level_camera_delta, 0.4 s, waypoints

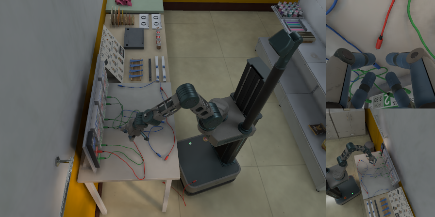R -147 1301 812, -31 91 28, -95 -30 -10, 33, tips 0 -26 158, 26 0 158, 0 26 158, -26 0 158. Base. Camera 2189, 3 79 61, 100 -4 0

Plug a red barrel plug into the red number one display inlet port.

R497563507518529515499t500500500i500500500m500500500r500500500 B500500500
